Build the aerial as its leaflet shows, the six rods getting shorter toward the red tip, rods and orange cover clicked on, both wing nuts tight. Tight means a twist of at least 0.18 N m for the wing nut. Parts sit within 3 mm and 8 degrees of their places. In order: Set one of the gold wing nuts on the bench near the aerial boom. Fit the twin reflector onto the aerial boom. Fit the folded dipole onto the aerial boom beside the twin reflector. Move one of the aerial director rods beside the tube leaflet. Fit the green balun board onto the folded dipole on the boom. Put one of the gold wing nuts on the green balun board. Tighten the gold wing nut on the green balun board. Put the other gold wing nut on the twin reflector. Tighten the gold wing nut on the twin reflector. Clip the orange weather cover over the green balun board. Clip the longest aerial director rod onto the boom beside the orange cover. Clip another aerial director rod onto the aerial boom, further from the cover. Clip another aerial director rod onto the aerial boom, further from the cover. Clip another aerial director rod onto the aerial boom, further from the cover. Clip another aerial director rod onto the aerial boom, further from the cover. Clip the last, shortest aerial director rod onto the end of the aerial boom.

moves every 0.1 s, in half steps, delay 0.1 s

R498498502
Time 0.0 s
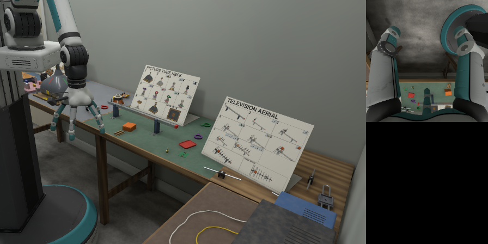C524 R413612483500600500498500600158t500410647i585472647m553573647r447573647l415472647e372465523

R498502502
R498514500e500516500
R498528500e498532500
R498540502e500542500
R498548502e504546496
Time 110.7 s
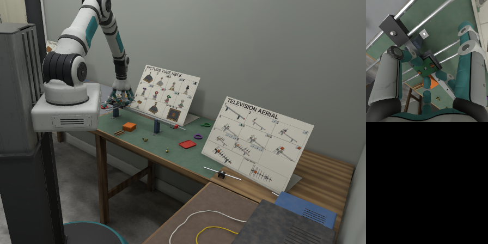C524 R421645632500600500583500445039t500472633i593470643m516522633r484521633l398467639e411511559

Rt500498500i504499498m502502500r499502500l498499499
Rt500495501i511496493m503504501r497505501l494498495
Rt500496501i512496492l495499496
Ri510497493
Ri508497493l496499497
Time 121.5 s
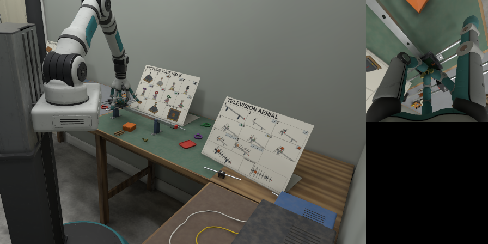C524 R420645633500600500418500558009t500488632i601467639m507510633r492511632l402469641e410511559

R501504498
hold
hold
Rm498498499r501498499l496499498
Rt500501500m499499500r500499500l499500499
Rt500499500m500501500r500501500l501500500
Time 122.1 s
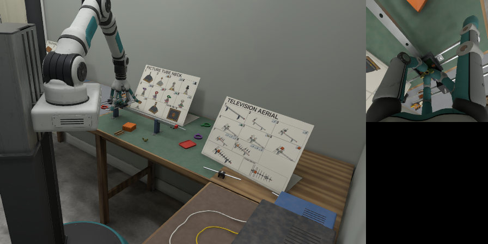C524 R420645633500600500418500558009t500488632i601467639m507510633r492511633l402468641e411511560

Rl502501501
Rt500499500m501501500r499501500l500500501
Rt500499500l498499499
Rt500496500m502503500r498503500
Rm503503499
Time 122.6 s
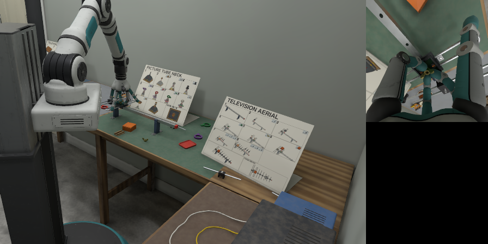C524 R420646633500600500418500558013t500486633i601467639m509512633r491513633l402468641e411511560

Rm502502500
Rt500498500m501501500r499500500l499500499
Rt500497500i502500499m501501500r499501500l498499499
R501496498t500494500i506498495m502503500r497503500l491497494
R501492498t500496501i508497493m501501500r499501500l492497494
R499492498t500495501i509497492m502504500r497503500l489496491
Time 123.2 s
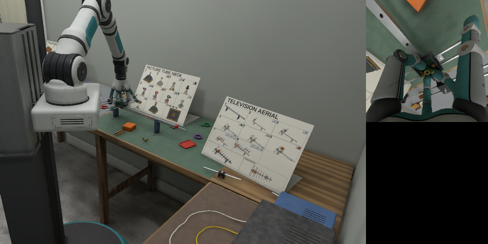C524 R420645633500600500418500558023t500480632i603467638m511515633r489516633l399467639e411511560

R498494499t500499500i507498494m501502500r499502500l494498495
R496492501501500502500t500496500i505499496m503505500r497504500l494498495
R496490501t500500499i503499497m501501500r499502500
R496490501503500503500t500497500m503504500r497504500l496499497
R495490503503500503500t500499500m501501500r499501500l496499497
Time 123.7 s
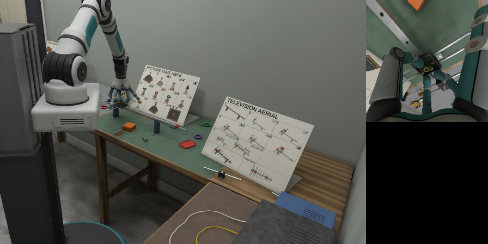C524 R419643633499600501418498558031t500476632i612464630m514519633r486519633l394465635e411510559

R495490503503500503500t500496500m503504500r497504500l496499497
R493492502t500499500m501501500r499501500l496499496
R494492500501500502500t500496500m503503500r497503500l496499496
R493492502503500505500t500499500m501501500r499501500
R495494503503500505500t500495500m502504500r498504500
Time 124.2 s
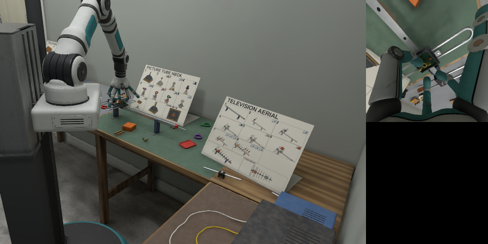C524 R417641635496600503418495558039t500472632i612463629m517522633r483522633l388464630e411509558

R495494503t500499500m500501500r500501500
R493492502501500502500t500496501m502503501r498503501
R494492500503500503500
R494492500503500503500t500494505m504505505r496505505
R493492502503500505500t500496505m501501501r499501501
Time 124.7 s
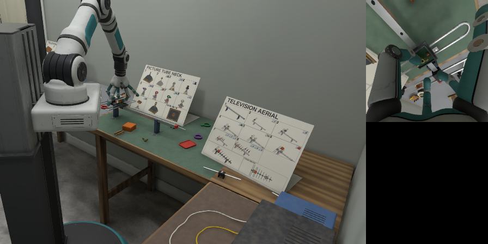C524 R416640636493600505419491557047t500468633i612463629m518526633r481526634l387464629e411508557

R493492504m502503504r498503504
R492492506501500502500t500495505m503505506r497505506
R493494504t500492508m504506509r496506509
Rt500491508m506508509r494508509
Rr496505505
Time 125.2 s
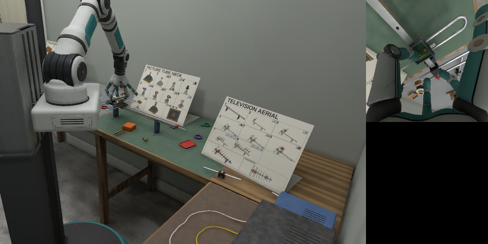C524 R414639637490599507419488557065t500459643i612463629m523533643r476533643l387464629e410508557

hold
hold
hold
R496498493
R493498489
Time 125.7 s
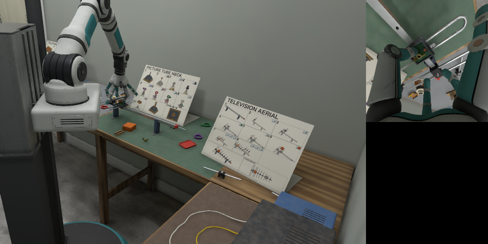C524 R414639637490599507419488557075t500454647i612463629m527537647r473537646l387464629e410508557

R485498489
R478498491
R473498500
R473498513
R480500523
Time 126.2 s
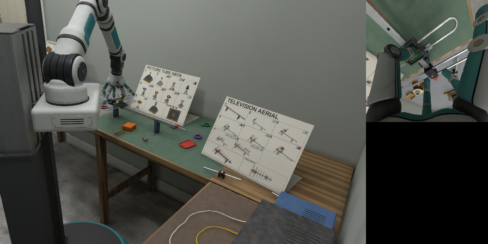C524 R409639636490599507419488557077t500452647i612463629m527537647r473537646l387464629e407508557

R493500531t500503499
R510498530502500501500t500504499
R525496526t500504499
R534498510
R535500494
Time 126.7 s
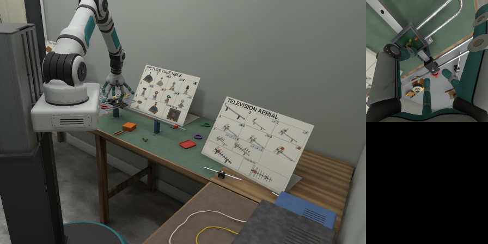C524 R410639643490599507419488558073t500457646i612463629m527537647r473537646l387464629e409511560

R527500479
R516500467t500496501
R498500464t500494502
R485500468t500493502
R473500479t500494502
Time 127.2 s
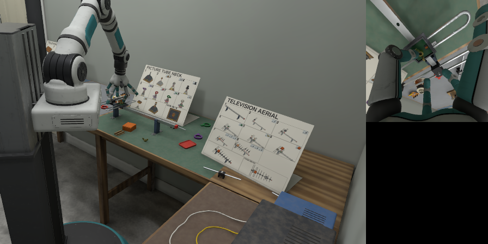C524 R414639637490599507419488557074t500456646i612463629m527537647r473537646l387464629e410507557

R466498494
R470500510
R479500523t500502499
R495498530t500504499
R512498531t500505499
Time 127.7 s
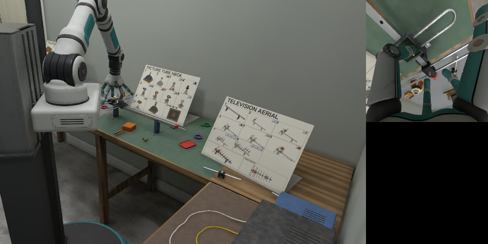C524 R407639639490599506419489557078t500449648i612463629m527537647r473537646l387464629e407510559

R527496527t500505499
R536498513t500503499
R535498496
R530500478
R516500467t500496501
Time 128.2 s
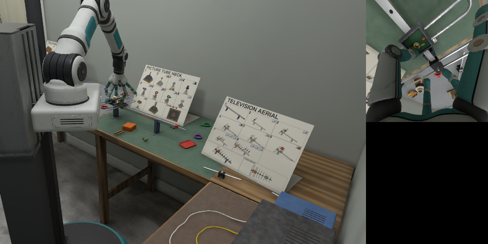C524 R413639642490599507419488558072t500459645i612463629m527537647r473537646l387464629e410510559

R501500463t500494502
R485500468t500493502
R472500477
R468498496t500498500
R469498512
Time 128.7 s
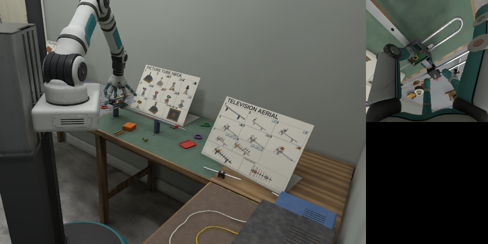C524 R411639636490599507419488557077t500452647i612463629m527537647r473537646l387464629e409507557

R480498523t500502500
R495498530t500505500
R512498529t500506499
R527498529t500506499
R536500513t500504499
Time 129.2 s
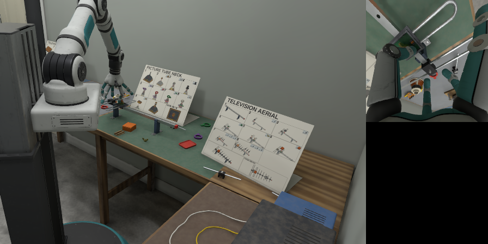C524 R407639641491599506419489558076t500453647i612463629m527537647r473537646l387464629e407511559

R537500496
R528500477
R516498467t500496501
R498498464t500494502
R485500466t500492502
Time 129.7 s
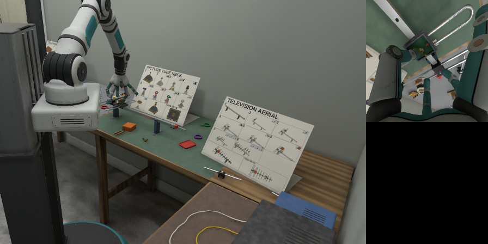C524 R414639639490599507419488557071t500460645i612463629m527537647r473537646l387464629e410508558

R473500477t500492502
R467500492t500495501
R472500510
R480500523t500502499
R495498530t500504499
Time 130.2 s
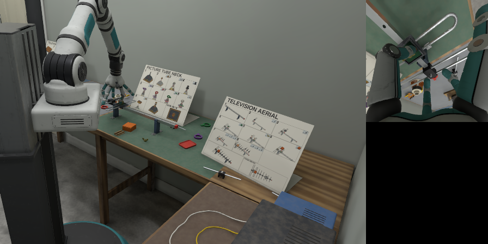C524 R408640637491599507419488557079t500449648i612463629m527537647r473537646l387464629e407509558

R510498530t500506499
R527498527t500506499
R538498518
R538498499t500503500
R530500478t500498501
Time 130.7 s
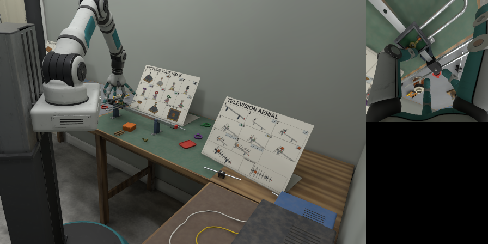C524 R412640643490599507419488558072t500458646i612463629m527537647r473537646l387464629e410512560

R518498470t500496501
R505500468t500494501
R495500474t500493501
R492498479t500494501
R493498488
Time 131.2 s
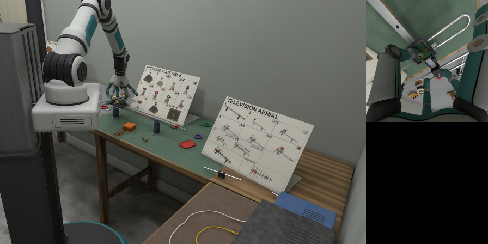C524 R414640638490599507419488557074t500455646i612463629m527537647r473537646l387464629e411508558

hold
hold
Rt500501500
Rt500502500
R495498496t500503500
R491498495
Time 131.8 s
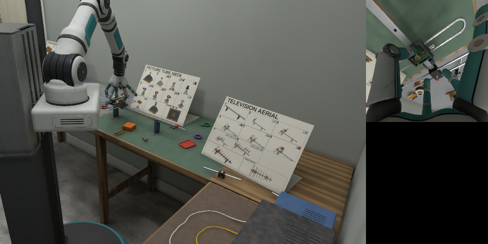C524 R413640636490599507419488557077t500452647i612463629m527537647r473537646l387464629e410508557

R487498494t500504500
R487498494t500504499
R489498497t500504499
R488498498
R487498500
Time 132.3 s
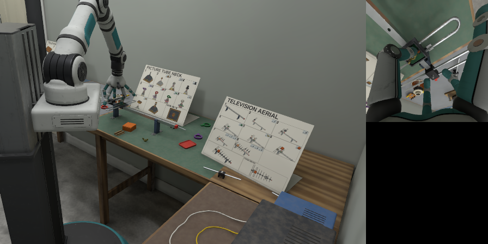C524 R411640636490599507419488557076t500453647i612463629m527537647r473537646l387464629e409507557

R487498502t500504499
R489498503
R490498505t500505499
R491498508
R491498510t500506499
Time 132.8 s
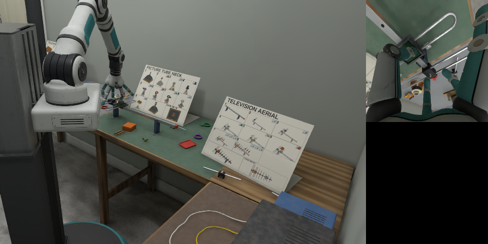C524 R408640637490599507419488557076t500452647i612463629m527537647r473537646l387464629e407508558

R493498510
R494498513t500507499
R499498498500500500500t500508498
Rt500509498
hold
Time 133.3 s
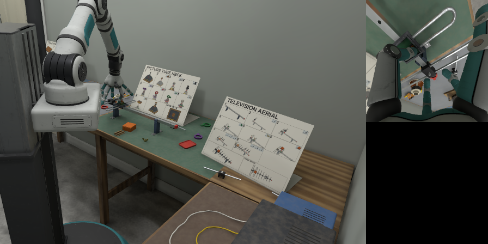C524 R407640637491599506419489558074t500456646i612463629m527537647r473537646l387464629e407509558

Rt500505499
R498496499
hold
R499496502502502501500t500503500
R503496509502514501500
R509494519502526501500t500502500
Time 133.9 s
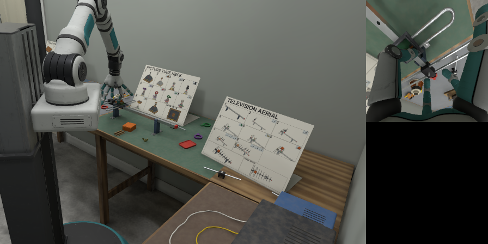C524 R407640638490599507421488560074t500457646i612463629m527537647r473537646l387464629e407508558

R512494522502532501500
R513496521502534501500t500502499
R515496521502534499500
R517496520502534499500
R517496520502532499500
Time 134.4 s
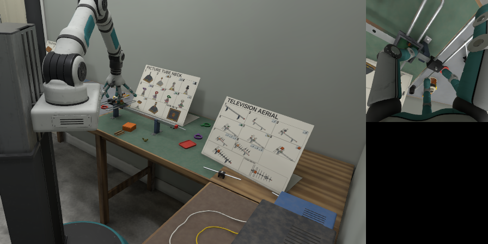C524 R409640642493599509444488582075t500455647i612463629m527537647r473537646l387464629e407510559

R519496518502532499500
R522496517502532499500
R524496518502532499500
R524496516502532499500
R525496514502532499500
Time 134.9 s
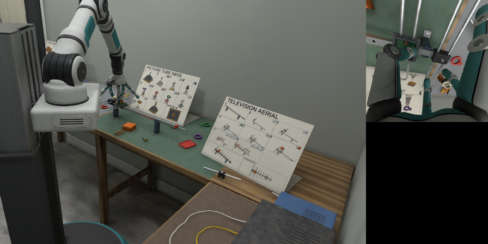C524 R412640645496599511474489596076t500453647i612463629m527537647r473537646l387464629e408512560

R528496513502532499500t500506499
R528496511502528499500
R524496509502516499500t500508499
Rt500509499
Rt500510499
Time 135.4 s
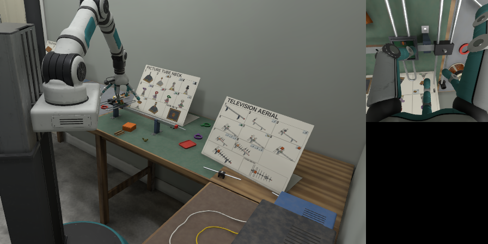C524 R416639647499599511501489599078t500451647i612463629m527537647r473537646l387464629e409513561

Rt500511498
Rt500512498
Rt500513498
hold
Rt500514497
R513496506t500514497
R508496502503490497500t500515497
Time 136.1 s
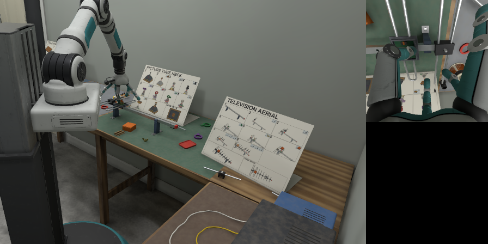C524 R416640646499599511501489599077t500451647i612463629m527537647r473537646l387464629e409513561

R502496499505486497500t500515497
R501496496504488499500
R500494494502490499500
R501490498t500510497
R504484501
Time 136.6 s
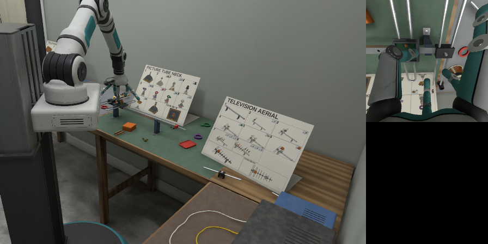C524 R415640645499599512495488599073t500458647i612463629m527537647r473537646l387464629e408511560

R504476501t500506498
R504472499t500501499
Rt500493502
R501494498t500490502
Rt500491502
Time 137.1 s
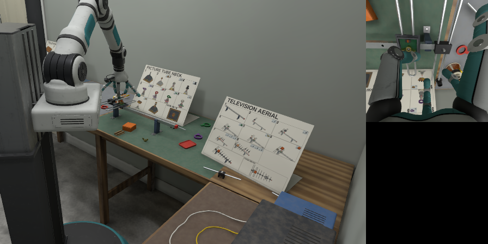C524 R415635645499599512493488599070t500462645i612463629m527537647r473537646l387464629e408508558

hold
R502498494
R511494478500502500500
R522492461500504500500t500501500m499498500r501499501
R535496440498506499500t500505496m497495496r503496497
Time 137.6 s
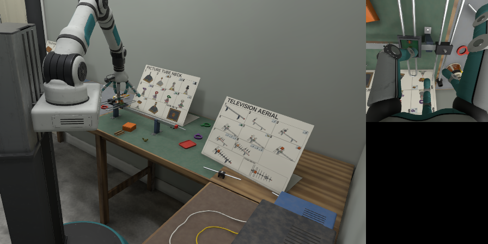C524 R417634642500599512494488599075t500455646i612463629m527537647r473537646l387464629e409506555

R547502422496508501500t500509491m495493491r505493492
R552504418496510501500t500511488m494491488r506491488
R553504416496512499500t500511490m494492489r506492489
R551504413496512499500t500510494m494492493r506492493
R551504415496512501500m493491497r506492497
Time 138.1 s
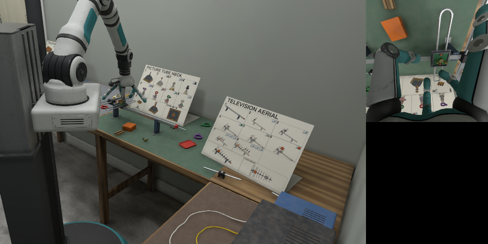C524 R430635621500600509503490600048t500468634i612463629m519526634r481526634l387464629e415497546

R551504415496514501500m494491499r506492499
R551506415494514500500t500502500m497496500r503495500
R553506416494512498500t500503500m497496500r503496500
R553504416496512499500t500504500
R551504415496514501500t500504500
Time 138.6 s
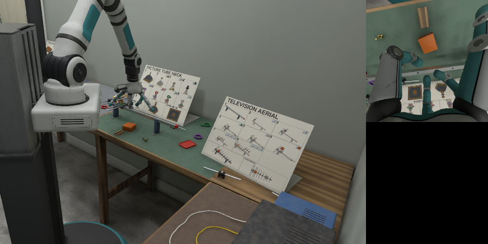C524 R445637597501600505515495599030t500475633i612463629m513518633r487518633l387464629e422492537

R551506415496514501500t500502499m500500499r501499499
R551514415496512501500t500503498i498501502m498498498r502497498l503501503
R547524420496510501500t500502500i501500500m499500500r500499500l500499500
R540544431494510498500t500501500i499500501m499499500r501499500l501500501
R533560445496510499500t500502499i496501504m499498499r501498499l505501504
